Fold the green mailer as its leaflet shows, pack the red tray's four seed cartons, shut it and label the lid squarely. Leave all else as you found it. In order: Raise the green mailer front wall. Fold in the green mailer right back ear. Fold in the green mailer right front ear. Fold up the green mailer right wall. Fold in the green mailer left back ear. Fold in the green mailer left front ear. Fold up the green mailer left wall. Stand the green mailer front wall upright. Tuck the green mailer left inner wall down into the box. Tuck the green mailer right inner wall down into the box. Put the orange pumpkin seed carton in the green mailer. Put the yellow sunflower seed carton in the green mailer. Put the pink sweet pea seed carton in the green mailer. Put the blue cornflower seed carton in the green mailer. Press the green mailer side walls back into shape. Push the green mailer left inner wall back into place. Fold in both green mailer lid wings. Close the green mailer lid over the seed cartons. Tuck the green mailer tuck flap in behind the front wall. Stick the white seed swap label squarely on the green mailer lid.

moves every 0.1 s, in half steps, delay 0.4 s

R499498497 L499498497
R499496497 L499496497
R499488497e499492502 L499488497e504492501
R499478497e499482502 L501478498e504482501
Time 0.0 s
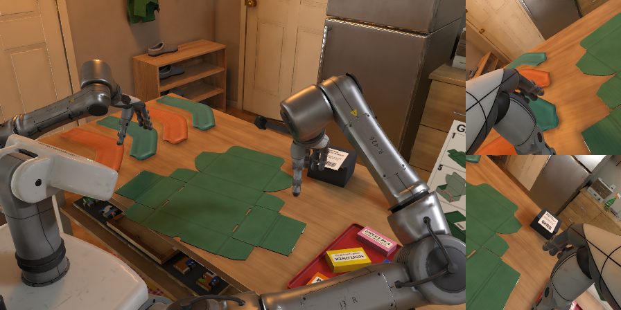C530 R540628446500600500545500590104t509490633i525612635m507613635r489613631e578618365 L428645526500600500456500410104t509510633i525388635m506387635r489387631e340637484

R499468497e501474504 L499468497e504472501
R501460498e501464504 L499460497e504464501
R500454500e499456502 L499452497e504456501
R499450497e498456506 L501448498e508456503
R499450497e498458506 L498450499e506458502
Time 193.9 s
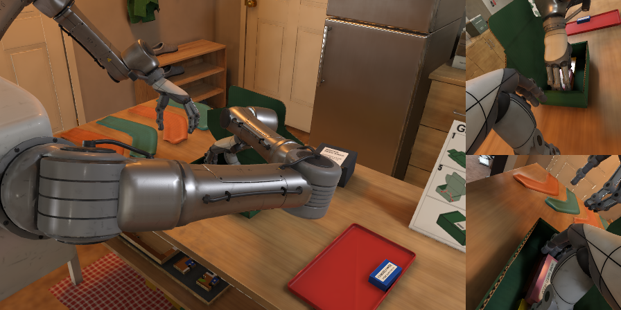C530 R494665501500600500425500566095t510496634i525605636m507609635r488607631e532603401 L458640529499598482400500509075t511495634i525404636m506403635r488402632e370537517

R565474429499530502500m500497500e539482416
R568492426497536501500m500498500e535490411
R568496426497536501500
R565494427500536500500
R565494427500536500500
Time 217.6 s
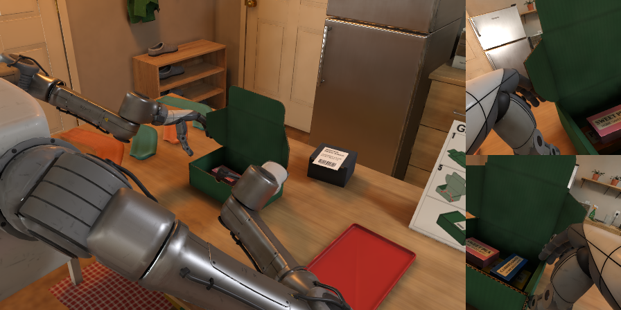C530 R521657474492588548558465574060t512513634i525588635m507590635r489589631e533631346 L477653527547588496433532433075t511495634i525404636m506404635r488402632e350600521

L510526491
L503524497
L503516499i502500500
hold
hold
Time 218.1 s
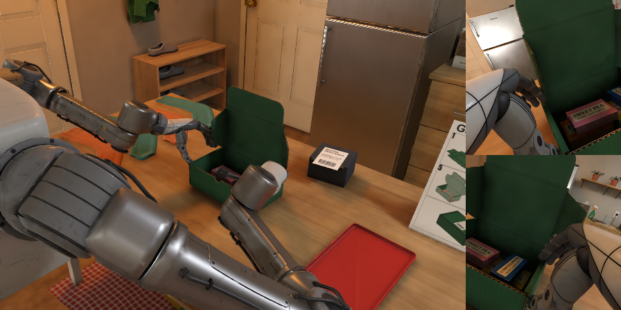C530 R521657474492587548558465574060t512513634i525588635m506589636r489589631e533631346 L479656518547588496433533433075t511495634i524404635m506404635r488402632e353604520

Rm499495501
R500516500t500501500
R502500494 Lm500499500
R508482484 Li500499500
R523468470498498506500m500495500 L501500498
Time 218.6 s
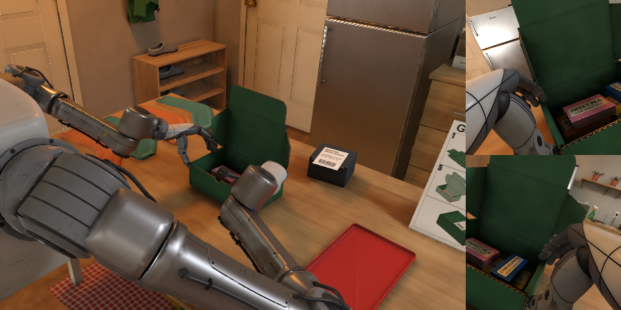C530 R521657474492587548557465574060t512513634i525588635m506589636r489589631e533631346 L479659517547588496433533433075t511495634i526404635m506404635r488402632e353607520

R538460456502496505500m501502499 Li499500500
R547464449507496504500m501504499 Lt500499499
R549470449509496505500 Li499500500
R532482469
Li499501500
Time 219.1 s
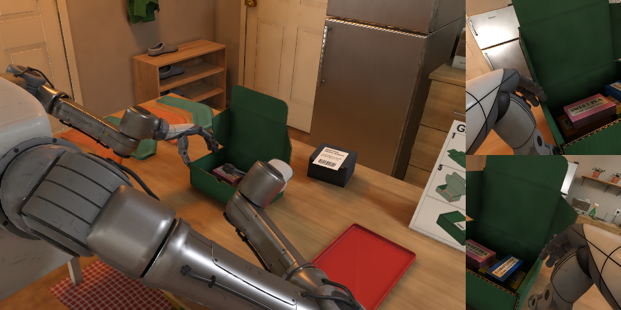C530 R524653470489588547558467575057t512513634i525588635m506585636r489589631e535627343 L479659517547588496433533433076t511495634i526403635m506403635r488402632e353607520

R500498500 Lt500501500
hold
R503496503t500502500i500498500m500498500r500498500 Lt500501501
R526482524506498502500t501505500i500495500m500494499r500495500e512486521
R549464549509496503500t501508500i500492500m500491499r500492500e520474541
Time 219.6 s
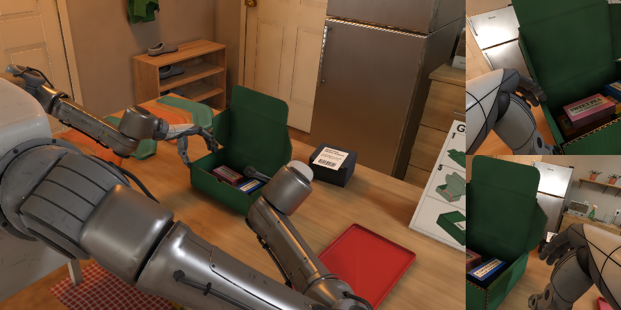C530 R532648463486585550557466575059t513513634i525588635m506589636r489589631e537619330 L479659517547588496433533433075t511494633i525403635m506403635r488402632e353607520

R561456563511496506500t502510500i500490500m500490500r500490500e520474551 Li499502500
R561456568513496506500t500503500i500496500m500497500r500494500e518476557 Lt500499500
R554460570513496506500t500504499i500498500r500495500 Li499502501
R543464572511498504500t500499500m500499500r500499500
R521470573508498503500t500503500i500496500m500496500r500496500
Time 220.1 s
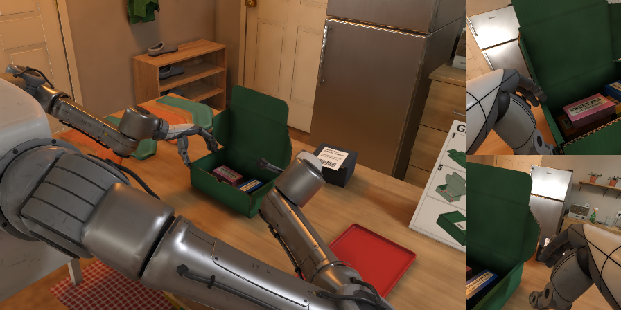C530 R539643470483583553556464574046t513519634i525582635m506582635r489583631e539616334 L479659517547588496433533433076t511495634i525403635m506403635r488402632e353607520

R498480567506498502500
R475488547t501504500i500496500m500496500r500498500
R459496522t500502500i500499500m500499500 Lm501500500
R452500505t500509498i500496499m500498499 Li498502500
R452504498t500501500i500499500m500499500 Lm501501500
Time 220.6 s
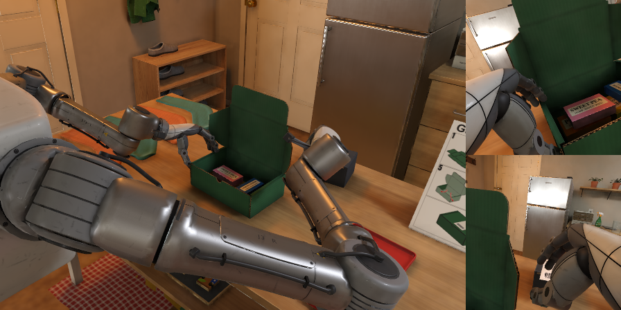C530 R550634489477577559555460573037t514524634i525577635m506577635r489576631e543611350 L479659517547588496433533433076t511495634i525403636m506403635r488402632e353607520

R455506501t500502500i500498500 Li498502499
R459504507t500506499i500496499m500497500
Rt501512497i499492498m500495499
R486502504t499495502i500502501m500501501 Li499503500m501499500
R494500500t498490503m500503501
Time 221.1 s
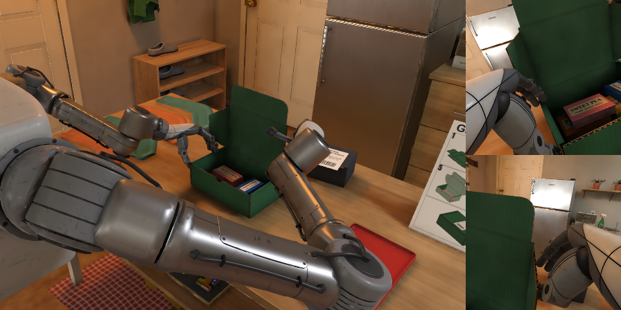C530 R540634493478577560556459573026t515531633i525573635m506574635r489574631e541617356 L479659517547588496433533433075t511495634i525403636m506404635r488402632e353607520

Rt498488503i501505502 Lm501498500
Rt499492501i501502500
Rt499495500
Lm501498500
R502498501r500501500 Li499503501m501497500
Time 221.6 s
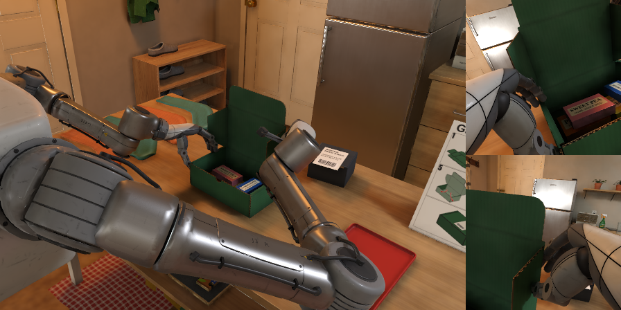C530 R536635494478577560555459573028t515529635i524573636m506573636r489574631e539619358 L479659517547588496433533433075t511495634i525403635m506405635r488402632e353607520

R521496495t499496500i500504500m500504500r500504500 Lt500499499
R543494487t499493499i500508500m500507500r500508500e512474489 Li499504501
R555498477t498490499i499510500m500510500r500510500e513470479
R555506468500502500500t498489499i500511500m500511500r500511500e512474472
R536524462495504496500i500511500m500511500r500511500e505490472 Lm502498500
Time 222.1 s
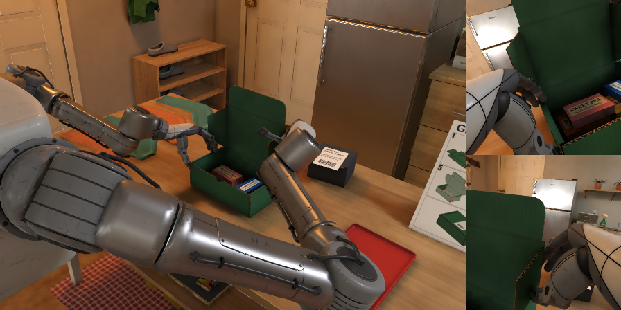C530 R536635494477577560555459573036t514522635i525574635m506574636r489575631e540619358 L479659517547588496433533433075t511495634i525403635m506404635r488402632e353607520

R514540458489506494500t499493500i500511500m500511500r500511500 Lt500500501
R495548460486508493500t499495500i500509500m500509500r500508500
R486548466484510492500r500505500
R475546474484510492500i500502500 Lm501498501
R466538482486508493500
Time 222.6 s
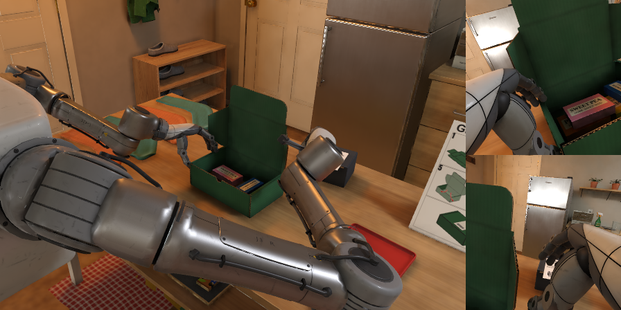C530 R548638487479578559556460573064t512509634i525590636m506590636r489591631e542614351 L479659517547588496433533433075t511494633i525403636m506403635r488402632e353607520

R461530491487506495500 Li499504500
R457522496489504496500
R456514498492502497500
R457506496
R460502493
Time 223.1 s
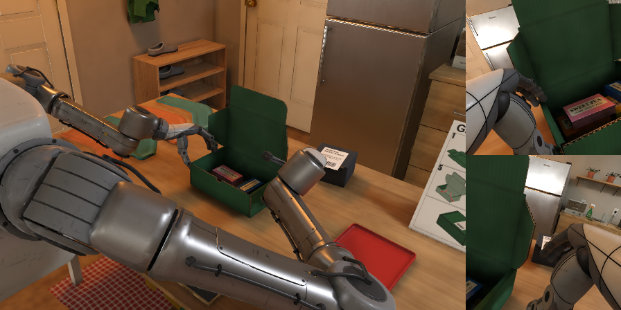C530 R544649480488586550559466573075t511505634i525597636m506597636r489597631e540619347 L479659517547588496433533433075t511494634i525403636m506403636r488402632e353607520

R461502491 Lm502499500
R461504497500500500500e492512510
R463510504e492514516 Lm501499499
R471518509 Lt500501500m501499499
R480526508i501497500 Li498503499
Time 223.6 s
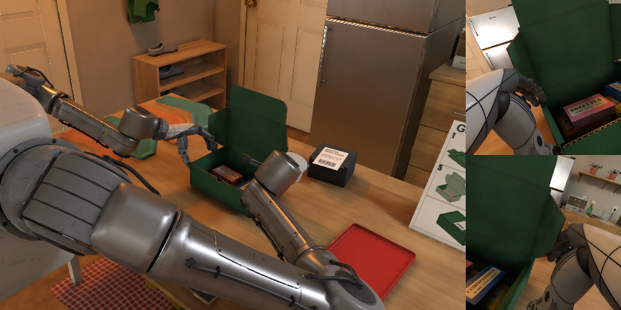C530 R532653478491589545560469573076t511505634i525597635m506597636r489597631e538623349 L479659517547588496433533433075t511495634i525404636m506403636r488402632e353607520

R490526505
R495524502 L499498497
R496520501 L489482496
L475466498i499503501
Ri501501500m499497501 L458460511499502497500i500500501
